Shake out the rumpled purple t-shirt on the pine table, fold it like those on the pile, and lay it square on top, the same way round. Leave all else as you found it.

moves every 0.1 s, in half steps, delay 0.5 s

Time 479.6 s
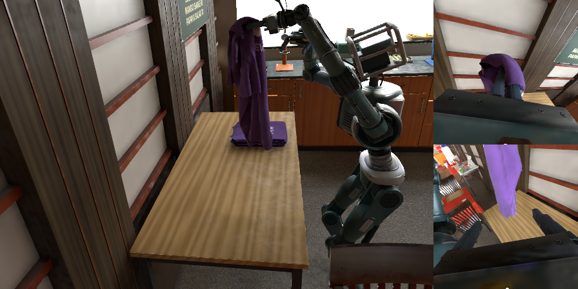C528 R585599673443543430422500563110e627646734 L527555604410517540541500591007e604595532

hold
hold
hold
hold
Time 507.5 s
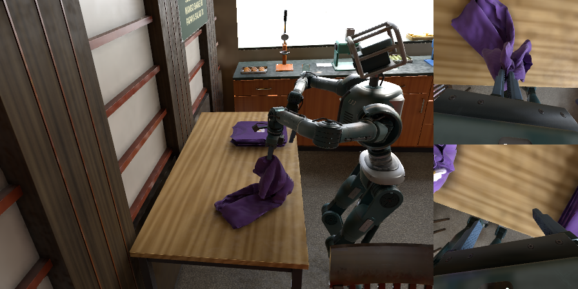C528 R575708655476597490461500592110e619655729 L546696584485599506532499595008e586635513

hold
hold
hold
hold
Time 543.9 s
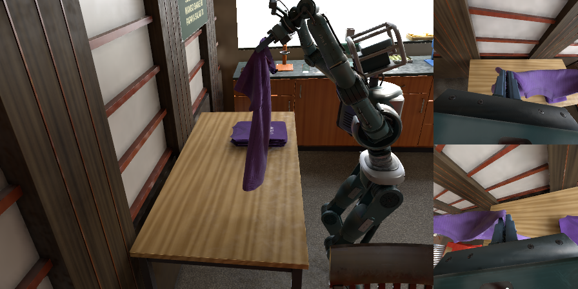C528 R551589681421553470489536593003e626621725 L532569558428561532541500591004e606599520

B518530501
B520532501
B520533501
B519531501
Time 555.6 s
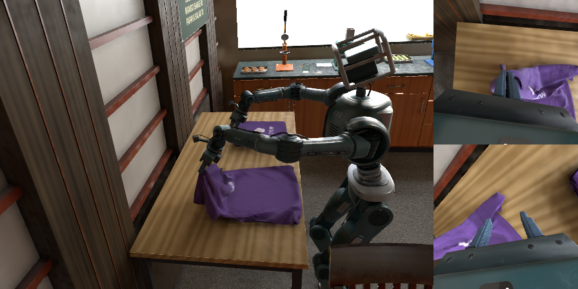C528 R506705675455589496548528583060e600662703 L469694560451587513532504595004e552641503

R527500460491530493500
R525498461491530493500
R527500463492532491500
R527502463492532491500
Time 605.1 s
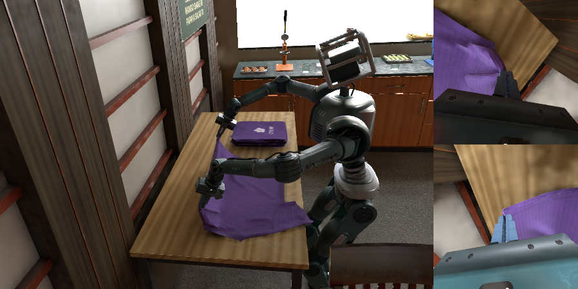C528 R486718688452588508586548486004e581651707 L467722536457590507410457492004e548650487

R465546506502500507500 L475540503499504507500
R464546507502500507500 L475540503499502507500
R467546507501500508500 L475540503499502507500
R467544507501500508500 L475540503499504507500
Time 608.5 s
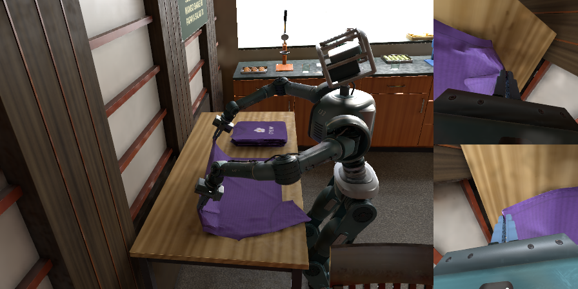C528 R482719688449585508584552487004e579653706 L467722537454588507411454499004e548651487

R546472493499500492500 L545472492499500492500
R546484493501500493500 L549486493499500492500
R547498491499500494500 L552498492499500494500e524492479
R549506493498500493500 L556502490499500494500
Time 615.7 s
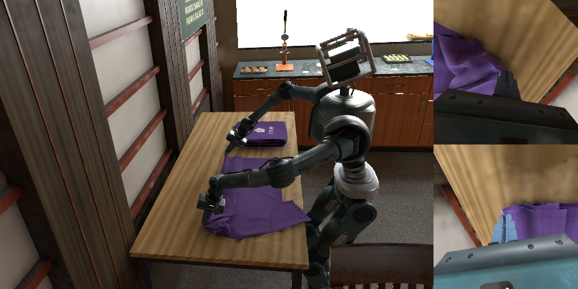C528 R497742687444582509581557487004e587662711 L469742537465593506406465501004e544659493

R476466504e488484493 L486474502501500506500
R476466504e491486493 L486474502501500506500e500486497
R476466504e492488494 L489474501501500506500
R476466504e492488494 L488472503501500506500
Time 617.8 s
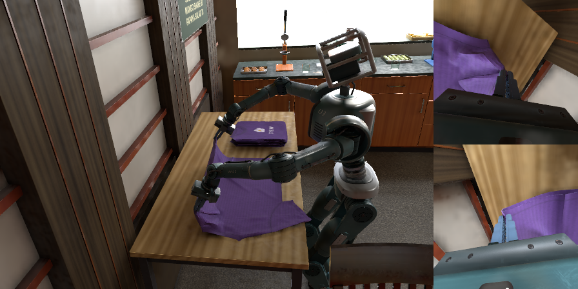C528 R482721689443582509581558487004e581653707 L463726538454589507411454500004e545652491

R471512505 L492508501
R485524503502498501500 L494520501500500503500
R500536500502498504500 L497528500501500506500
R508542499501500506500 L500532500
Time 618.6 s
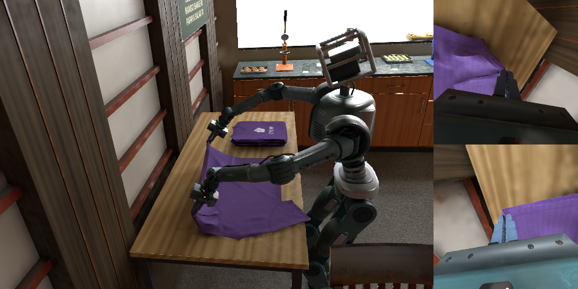C528 R472728690443581509581558488004e572658699 L460731538450586508414450499004e544655493

R529516495502500507500 L508524499499500507500
R534516496501500506500 L510518500501500506500
R537514496501500506500 L511514499502500504500
R537512496501500506500 L511510499501500506500e510518487
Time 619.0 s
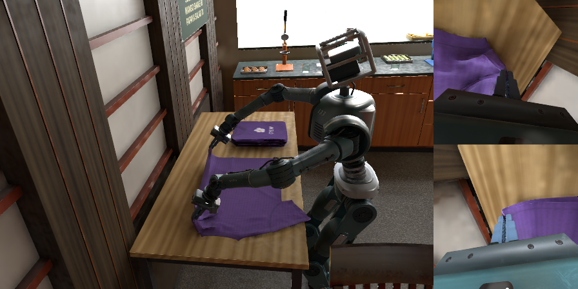C528 R475735690439579509578561488004e574661700 L460738538446584509416446499004e544659493

R535514494 L510510497501500506500e515522484
R532516495500500503500 L511510496e514522486
R529520495501500506500 L511510496500500503500
R527522495501500506500 L511510499
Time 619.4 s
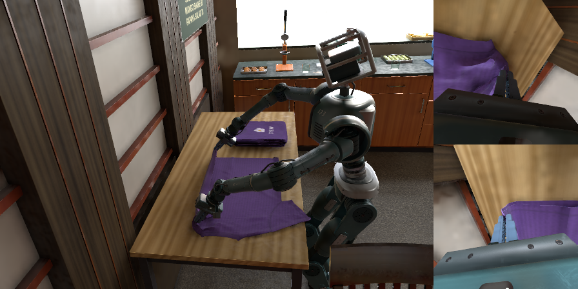C528 R482738689436576510575565489004e579662705 L462742538442581509418442499004e545661492

R525518497 L508506499500500503500e510516490
R516512500500500503500 L506504499e509514492
Le501504498
R500500500 L500500500
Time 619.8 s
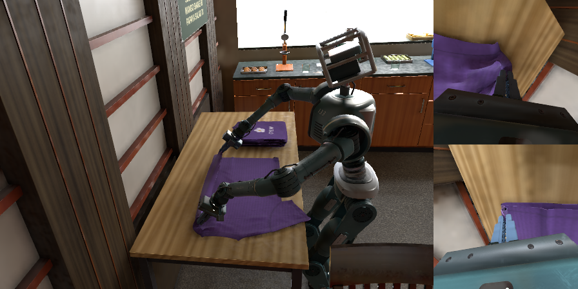C528 R490742688433574510573568489004e585664709 L465745537440580509420440498004e548665489

hold
hold
hold
hold
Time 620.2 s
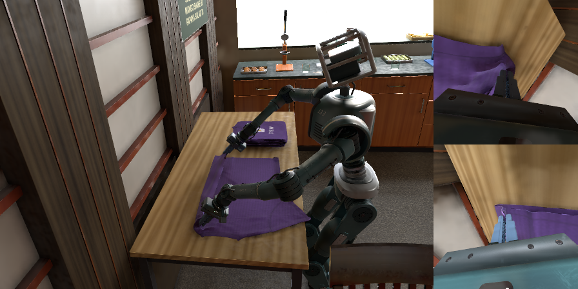C528 R494745687431572510571570489004e589668711 L466746537439579510421439498004e549668487

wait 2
R508506499 L507504498
R518512496 L517508495
R521514496500502500500 L519510495e511514489
R520514498 L517508498e514518488
R511510499 L510504497
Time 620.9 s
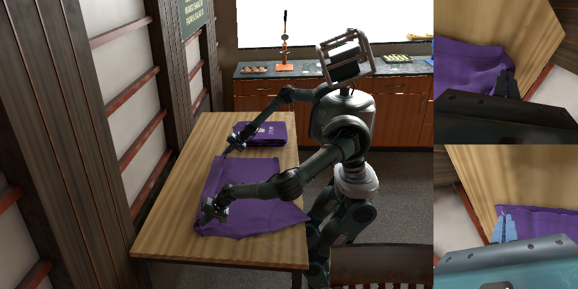C528 R494745687431572510571570489004e589668711 L466746537439579510421439498004e549668487

R504502498
hold
hold
hold
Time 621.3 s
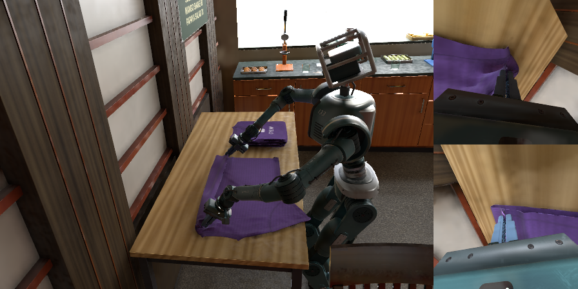C528 R498747686431572511571570489004e591669712 L469748537439579510421439498004e551669485

R499500502501500498523 L500500500500500500523
hold
R500500500500500500500
hold
hold
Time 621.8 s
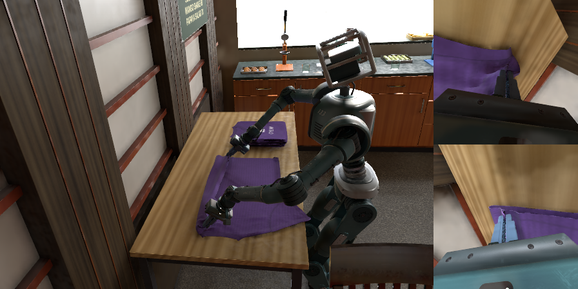C528 R499748686431572511571570489004e591670712 L470748536439579510421439498004e552670484

hold
hold
hold
R511492499500500500506 L511492499500500500506e510506490
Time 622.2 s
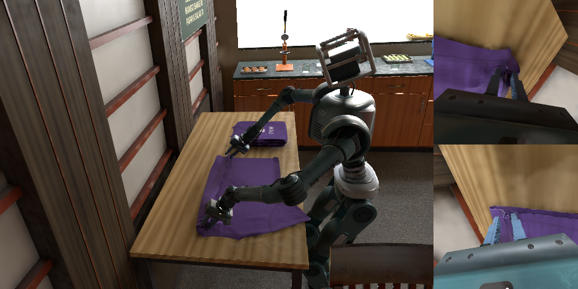C528 R499748686432572511571569489027e591670712 L470748536439579510421439498027e552670484

R524484496 L521484499e518506481
R527480495 L524480496e519504479
R527482498 L524480496e520506480
R525484497499498502500 L524480496498498499500e519504482
R527482495498498499500 L524478499500500497500e511492486
R534470496499500492500 L525472504498502493500e507484488
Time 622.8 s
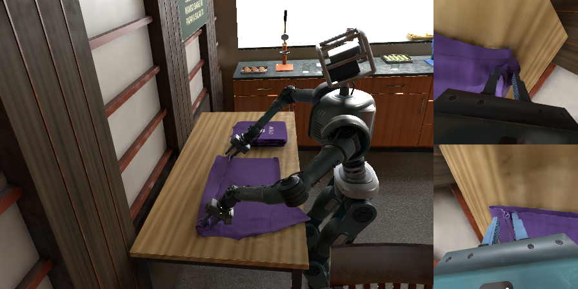C528 R501747686432572511571569489032e592669712 L472747536439579510421439498033e553671483

R541458494498500486500 L527466508497502488500e501478493
R541454494498500483500 L528464509497502485500
R541452494498500480500 L527462511497502485500
R541452494498500480500 L527462511497502485500
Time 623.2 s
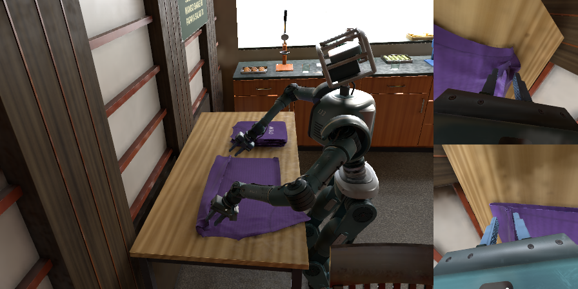C528 R507743685431572510571569489033e597667715 L477742535439579509421439498033e558672479

R541452494496500482500 L527464511496504486500
R547454489496500479500 L524468519496504486500
R555456485497500475500 L520472526494504485500
R558456484495500473500 L521476532494506485500
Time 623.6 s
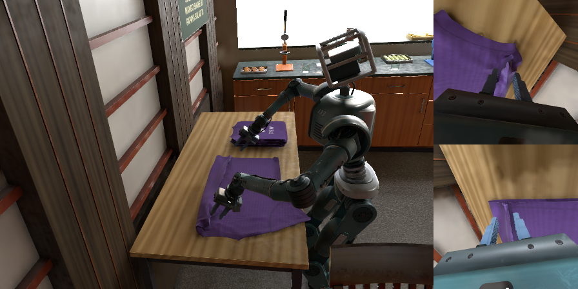C528 R515734684439579509578561488033e603661719 L483734537447584508415447501033e558667477

R558456484495500473500 L520476533497506485500
R556456483497500475500 L521474532497506485500
R552460485496500476500 L519476528496504486500
R533474490497500485500 L511484519496504492500
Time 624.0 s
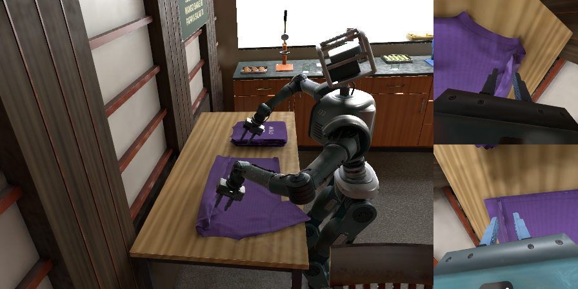C528 R525723681452588507587548487033e608655721 L489727541457590506410456504033e557664477

hold
hold
hold
hold
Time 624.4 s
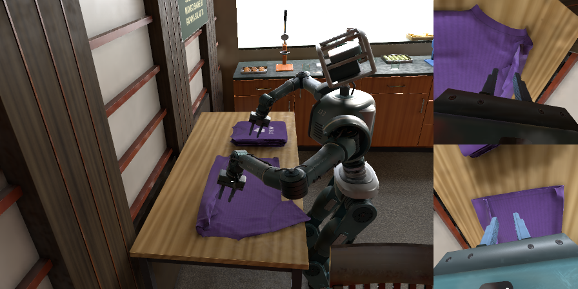C528 R538713678470595504594530486033e612652722 L494721548467594505406467510033e553662481

hold
R500500500 L498506503496512502528
L497512508492526501500
L497514508490532503500e494498508
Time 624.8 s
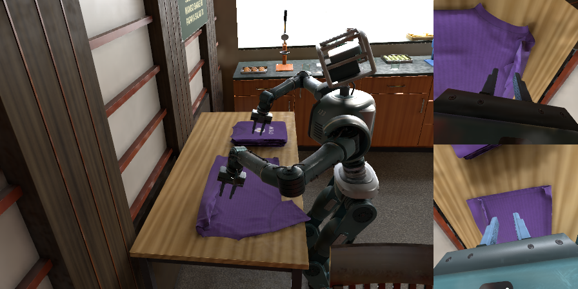C528 R541711677474597503595526485033e613651722 L494720549470595504406469512033e551661483

L497514508490532503500e495496506
L495510509490532503500e493498509
L495512509489532504500e494500508
L495512509489530504500
L497512508490530503500
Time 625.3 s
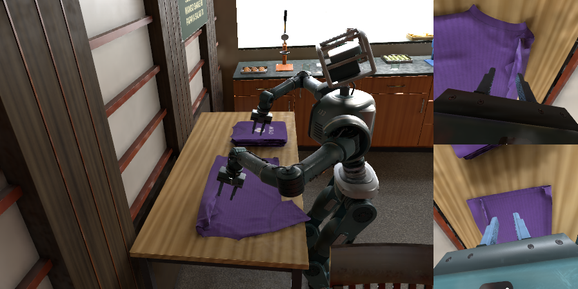C528 R541711677474597503595526485033e613651722 L494722550470595504408469525049e551661484

L497512508490532503500
L497512508490532503500
L497512510490530503500
L497514510490530503500
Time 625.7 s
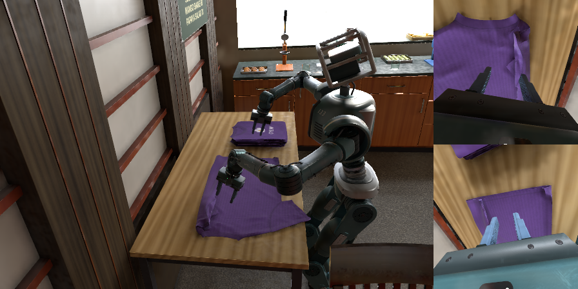C528 R541711677474597503595526485033e613651722 L493724552468595504418470549061e549661486

L497514508490532503500
L497514508490532503500
L497514508490530503500e494494508
L495514506489530504500
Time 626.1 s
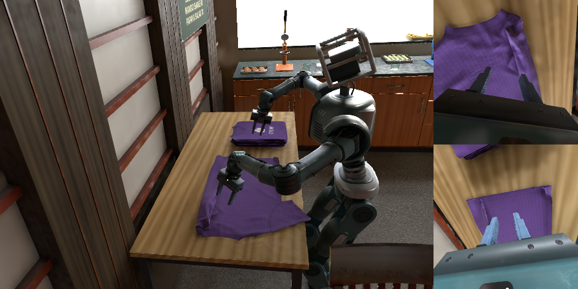C528 R541711677474597503595526485033e613651722 L492727554467594505433473569061e548661487

L492514507489530504500
L493516505489530501500
L493516505489530501500
L494516508489530504500
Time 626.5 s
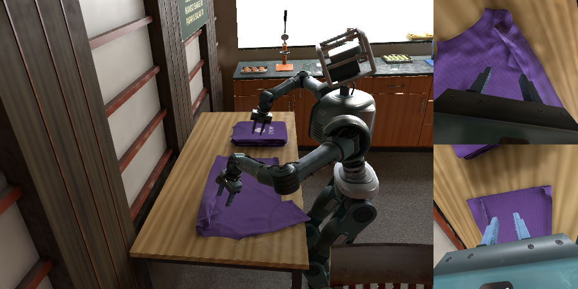C528 R541711677474597503595526485033e613651722 L491730556466594505453478585061e547662489

L494516508489528504500
L495516506489530504500
L495514506490530503500
L493516505489530501500
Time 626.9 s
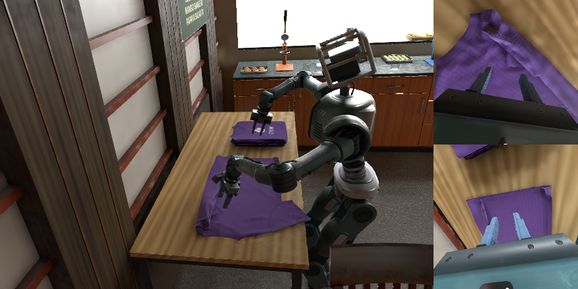C528 R541711677474597503595526485033e613651722 L490734557466594505474485596061e546662491

L492516507488530503500
L494516508489530504500e493498512
L495516506490528503500e493496512
L493514505490526503500
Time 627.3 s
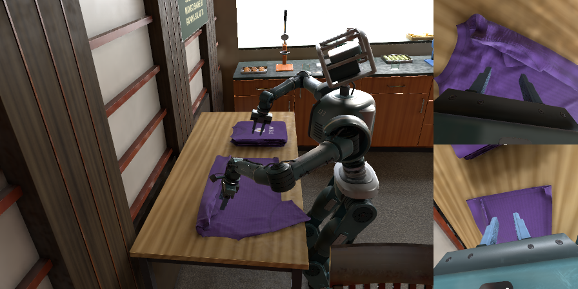C528 R541711677474597503595526485033e613651722 L489737559464593505498493600061e544663493

L496508505493518502500
hold
L500500500
hold
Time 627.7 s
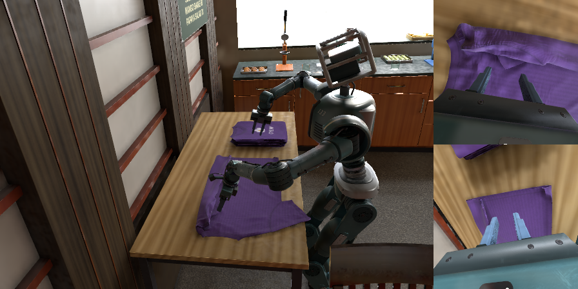C528 R541711677474597503595526485033e613651722 L487741560463593506521502598061e543663496

L498500499501498498509
L494506501501494493500
L490512503500492487500
L490516503501490486500
L489516501501490486500
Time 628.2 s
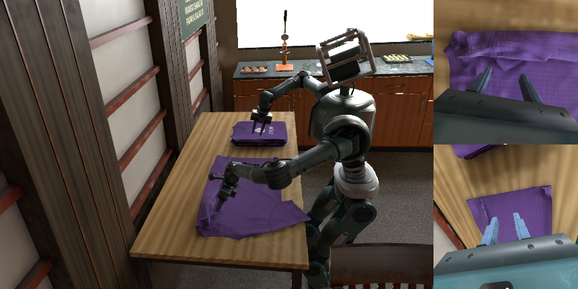C528 R541711677474597503595526485033e613651722 L487742561463593506531507595061e542663497

L487514500500490484500
L488514503500490484500
L493518502500492487500
L497520500500494490500
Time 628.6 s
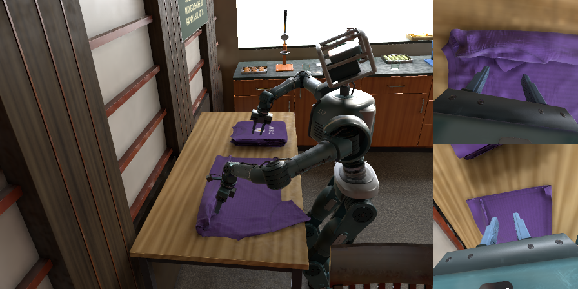C528 R541711677474597503595526485033e613651722 L485744561468595505528505596070e541664500

L497522500501494493500
L494520501501494493500
L497512500499496494500
hold
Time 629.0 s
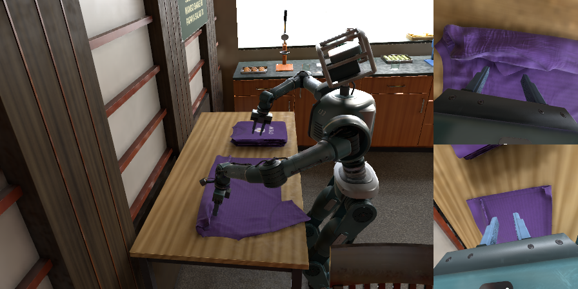C528 R541711677474597503595526485033e613651722 L483747561479598503520501598070e539666505

hold
L500500500500500500497
hold
hold
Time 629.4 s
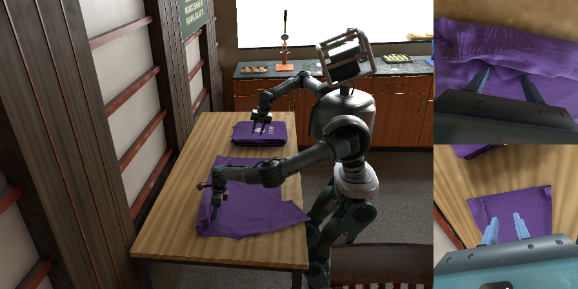C528 R541711677474597503595526485033e613651722 L482752562486599503516500599070e538670510

L500500500500500500497
hold
L500500500500500500497
hold
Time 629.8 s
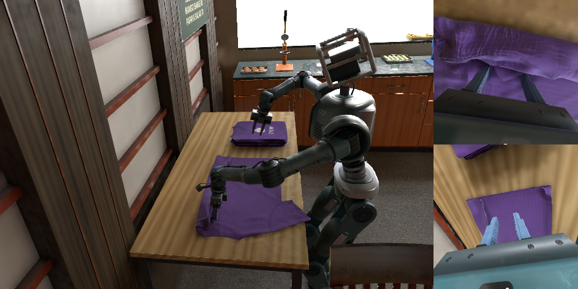C528 R541711677474597503595526485033e613651722 L482752561487599502515500599067e538670510

L500500500500500500497
hold
L500500500500500500497
hold
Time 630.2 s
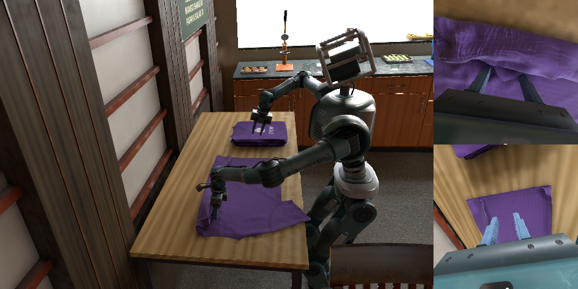C528 R541711677474597503595526485033e613651722 L482752561487599502515500599061e538670510

L500500500500500500497
hold
L500500500500500500497
hold
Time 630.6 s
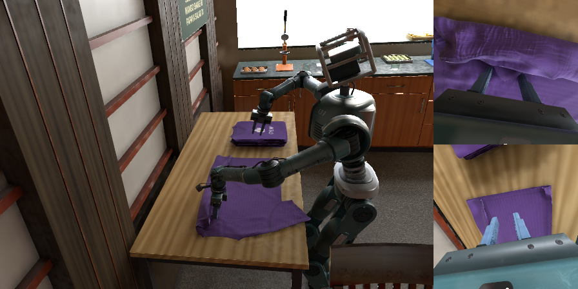C528 R541711677474597503595526485033e613651722 L482752561487599502515500599055e538670510

L500500500500500500497
hold
L500502500500500500497
hold
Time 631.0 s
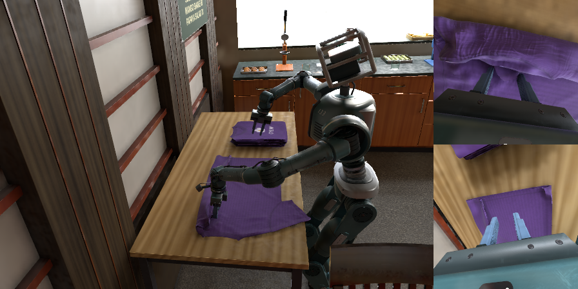C528 R541711677474597503595526485033e613651722 L482752561487599502515500599049e538670510

L500500500500500500497
hold
L500500500500500500497
hold
